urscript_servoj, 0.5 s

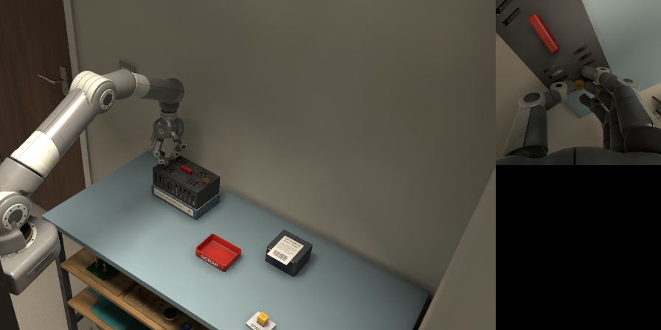R joints 10 56 5 62 -24 74 -159, 759 -92 160, -1 1 -100, -67 74 2, 16, tips 0 -19 175, 30 14 176, 0 20 178, -30 14 176. Torso joints 874. Base. Camera -629 -861 1272, 77 25 -58, 37 -93 9
servoj([0.1778, 0.9747, 0.0830, 1.0830, -0.4274, 1.2948, -2.7715])
rq_move(228)
set_thumb([0.000, -0.019, 0.175])
set_index([0.030, 0.014, 0.176])
set_middle([0.000, 0.020, 0.178])
set_ring([-0.030, 0.014, 0.176])
set_torso([0.874])
set_base([0.000, 0.000, 0.0000])

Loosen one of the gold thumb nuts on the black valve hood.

servoj([0.1843, 0.9747, 0.0994, 1.0870, -0.4436, 1.2908, -2.8419])
rq_move(251)
set_thumb([0.000, -0.018, 0.174])
set_index([0.030, 0.015, 0.177])
set_middle([0.000, 0.018, 0.177])
set_ring([-0.030, 0.014, 0.177])
